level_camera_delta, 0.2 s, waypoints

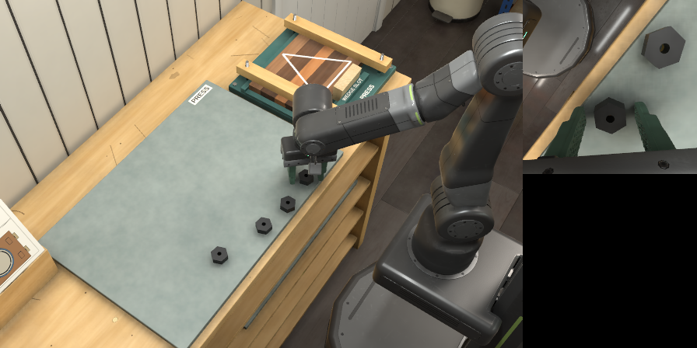R 97 1142 826, 0 100 1, -99 0 -15, 52. Base. Camera 1175, 0 81 59, 100 0 0

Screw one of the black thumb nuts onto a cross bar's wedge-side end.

R500500500500500500472
